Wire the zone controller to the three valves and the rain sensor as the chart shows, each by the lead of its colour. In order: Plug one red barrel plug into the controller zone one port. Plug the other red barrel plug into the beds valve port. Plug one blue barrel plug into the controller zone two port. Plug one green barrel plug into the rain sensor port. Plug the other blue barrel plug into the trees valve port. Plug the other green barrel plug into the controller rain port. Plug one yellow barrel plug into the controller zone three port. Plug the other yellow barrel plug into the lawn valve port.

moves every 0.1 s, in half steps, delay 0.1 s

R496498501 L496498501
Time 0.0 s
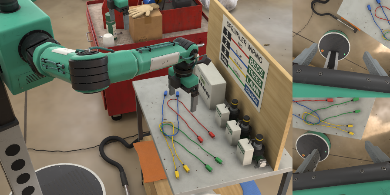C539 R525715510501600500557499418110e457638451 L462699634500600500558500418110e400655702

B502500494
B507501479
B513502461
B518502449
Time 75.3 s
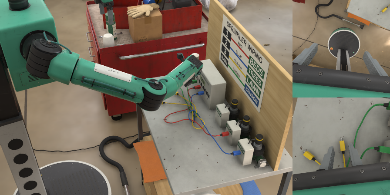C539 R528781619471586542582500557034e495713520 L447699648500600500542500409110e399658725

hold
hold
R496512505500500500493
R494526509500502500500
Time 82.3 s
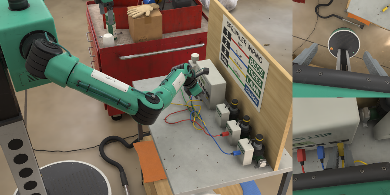C539 R561782593554583513524500403013e491716504 L446698648500600500542500409110e399658725

R499498498501500497500
R496498498
R493498497
hold
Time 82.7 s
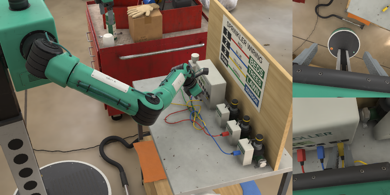C539 R561782593555583513523500403013e491716504 L447699648500600500542500409110e399658725

hold
R497496499500500500500
hold
hold
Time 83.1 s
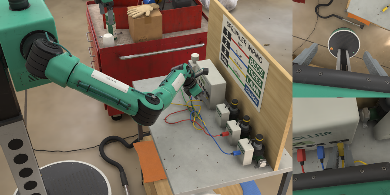C539 R561782593555583513523500403013e491716504 L447698648500600500542500409110e399658725

hold
R497498499
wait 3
R497498499500500500521
hold
hold
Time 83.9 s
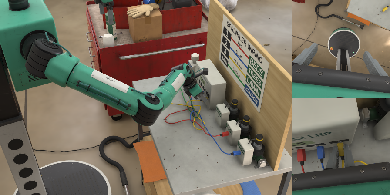C539 R561782593555582513523500403013e491717504 L447698648500600500542500409110e399658725

hold
R496494498
R484480494
R471468493500496500500
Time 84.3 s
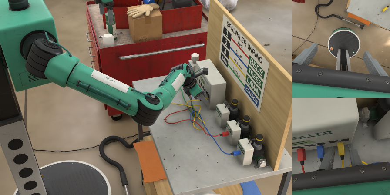C539 R560781593555583513523500403034e491716504 L447699648500600500542500409110e399658725

R466470497501484502500
R468478503501470502500
R470484506500458500500
R470488509498450501500
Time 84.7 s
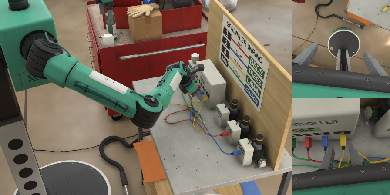C539 R554776593552583521538500407034e490714498 L446698648500600500542500409110e399658725

R468490510499448503500
R465490509499446503500e503472476
R464492511500446500500
R465494509500446500500
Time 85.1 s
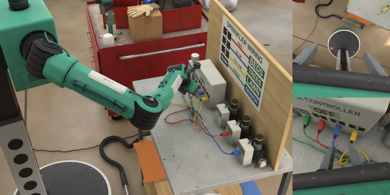C539 R547774595539584538570500428034e490709491 L447698648500600500542500409110e399658725

R464498511499446503500
R464496511498446501500
R461496510498446501500
R462498509500446500500
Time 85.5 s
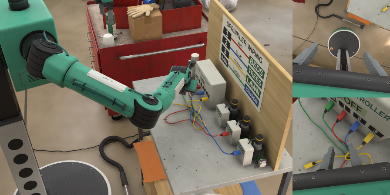C539 R540774598521584550592500460034e490706488 L447698648500600500542500409110e399658725

R464498508500446500500
R462500509498446501500
R462500509497446499500
R461500507499446498500e508506526
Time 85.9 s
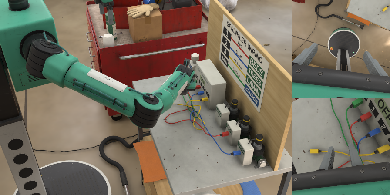C539 R533774599500584553600501498034e491706489 L447698648500600500542500409110e399658725

R465500505499446498500e509504528
R465500505500446500500e510506532
R465502505498446501500
R465504502499446498500
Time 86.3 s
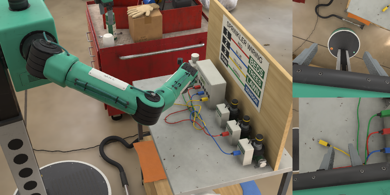C539 R525775601480585549593500537034e492706493 L447698648500600500542500409110e399658725

R465504502499446498500
R465506502499446498500
R465506502499446498500
R468508500499446498500e511500548
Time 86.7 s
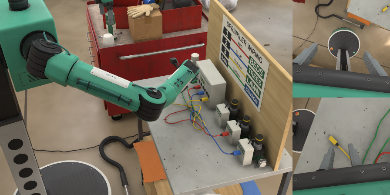C539 R518776601464585537572500570034e494708501 L447698648500600500542500409110e399658725

R473510499499450498500
R474510498499454498500
R479510498499460498500
R482508498499468498500
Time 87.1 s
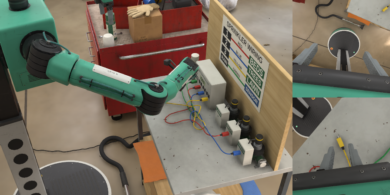C539 R513779601454586522543500590034e495709509 L447699648500600500542500409110e399658725

R486510500499478498500
R487510499499488498500
hold
hold
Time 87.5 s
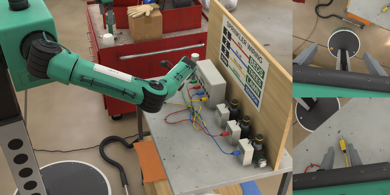C539 R510781601452586515530500596034e496710513 L447698648500600500542500409110e399658725

R497498499
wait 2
R497500499500498500500
R494512502500496500500
R491526504500494500500
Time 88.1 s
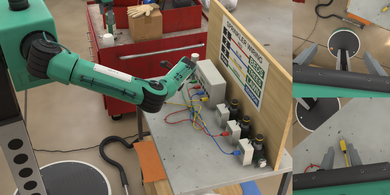C539 R510781602452586515529500596034e496710513 L447698648500600500542500409110e399658725

R491538504500492500500
R491542504500490500500e495514528
R492534503500492500500
R496522501501494497500
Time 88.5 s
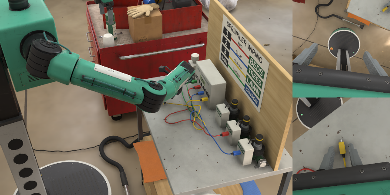C539 R508789603451586512523500597034e495713517 L447698648500600500542500409110e399658725

R497512499
R497502499
hold
hold
R497498499500500500466
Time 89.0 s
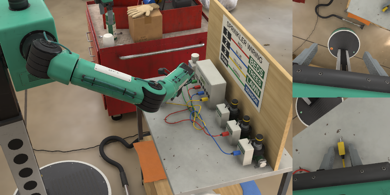C539 R508792603451587511521500598034e494714519 L447698648500600500542500409110e399658725

hold
hold
hold
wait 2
R499488498
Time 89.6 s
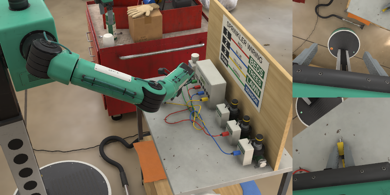C539 R508792603451587511521500598013e494714519 L447698648500600500542500409110e399658725

R500472500500504500500
R500460500500514500500
R502458499500528500500
R507458495500540500500
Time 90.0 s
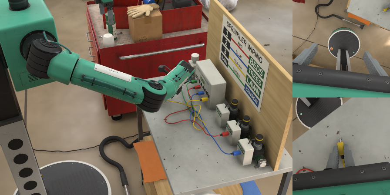C539 R508787603452587513525500597013e495712516 L447699648500600500542500409110e399658725

R513456491501550502500
R519458485501554502500e497482443
R524466479500554500500e495478440
R531474474500554500500
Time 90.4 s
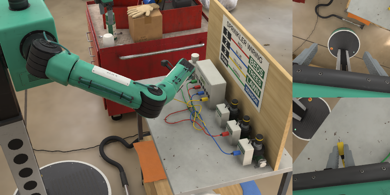C539 R511779601458587528556500583013e494709505 L447698648500600500542500409110e399658725

R534482469500554500500
R535488466500554500500
R537494465500554500500
R538496464500554500500
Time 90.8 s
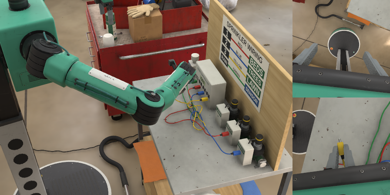C539 R519775595473587542584500555013e492706492 L447698648500600500542500409110e399658725

R538496464500554500500e486488459
R537498462500554500500e487484460
R537498462500554500500
R537498462500554500500
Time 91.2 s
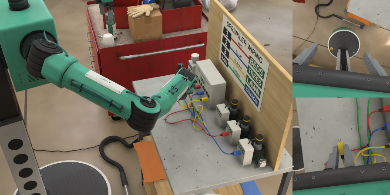C539 R527774587491587549598500518013e488703482 L447698648500600500542500409110e399658725

R539498461500554500500
R539498461500554500500
R539498461499556498500
R538496459499556498500
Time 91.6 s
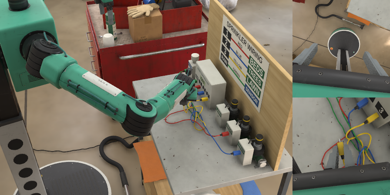C539 R536774579510587549598501479013e485701475 L447698648500600500542500409110e399658725

R538496459500554500500
R538498459500554500500
R539502461500554500500e499500498
R540504463500556500500e502504506
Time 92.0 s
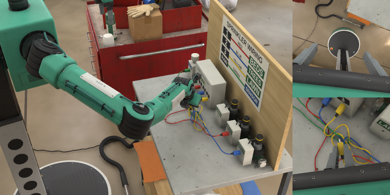C539 R544774570528587541582500443013e483701471 L447698647500600500542500409110e399658725

R544506465499556498500e504512512
R541512472499554498500e508518522
R540516477500552500500e512520528
R536516485500546500500
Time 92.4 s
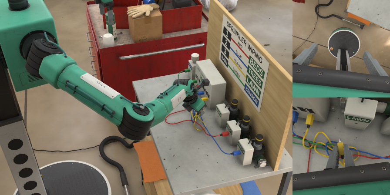C539 R553776563542587527553500415013e483702472 L447699647500600500542500409110e399658725

R529518492499538498500
R522516500499528498500
R518516502500516500500
R513510501500508500500
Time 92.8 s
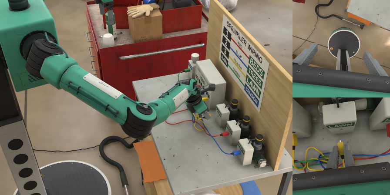C539 R560780561548587514527500404013e485706478 L447698648500600500542500409110e399658725

hold
hold
hold
hold
hold
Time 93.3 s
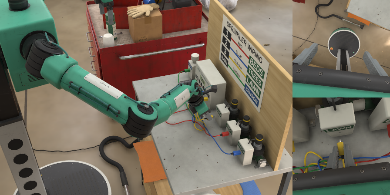C539 R562782561548587512524500403013e486708480 L447698648500600500542500409110e399658725

R499498503
hold
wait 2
R499496498
R503494498
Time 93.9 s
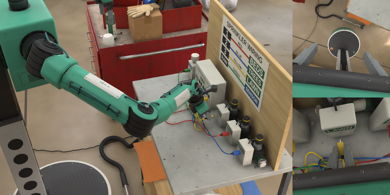C539 R562782561548587512524500403013e486708480 L447698648500600500542500409110e399658725

R506494498
R506494498
R506494498
R506496498
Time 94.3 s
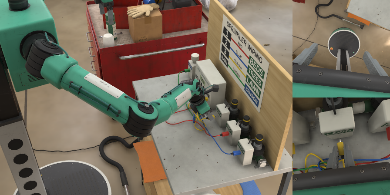C539 R563781561548587512524500403013e486707480 L447698648500600500542500409110e399658725

R507498500
R508498502
R508496504
R508498504
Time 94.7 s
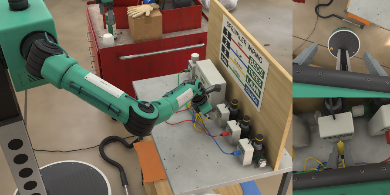C539 R566781561548587512524500403013e487707481 L447698648500600500542500409110e399658725

R509496503
R512496504
R516498506
R518498505
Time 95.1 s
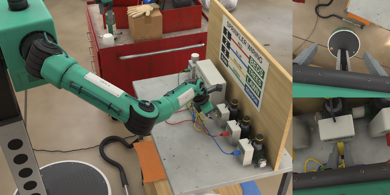C539 R567781561547587512524500403013e487708483 L446698647500600500542500409110e399658725

R521498505
R519498506
R522498507
R527498508
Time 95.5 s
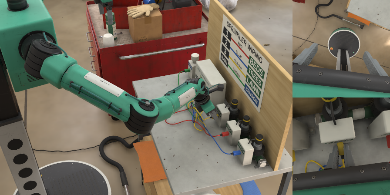C539 R568781561547588512523500403013e488708484 L446698647500600500542500409110e399658725

R501498502501500497500
hold
hold
hold
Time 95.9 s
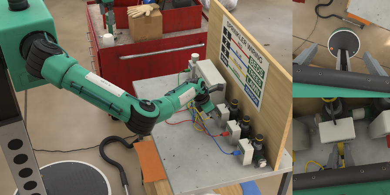C539 R568781561547587511523500403013e488708484 L447699648500600500542500409110e399659725

hold
hold
R499498503501498497500
R496498501
